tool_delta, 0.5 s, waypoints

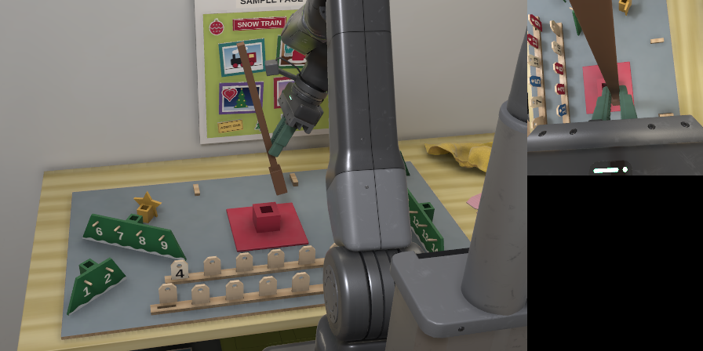R 31 656 1159, -46 88 -8, -17 0 98, 12. Base. Camera 838, 1 53 85, 100 -1 0

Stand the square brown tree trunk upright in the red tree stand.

R501475515502527499488
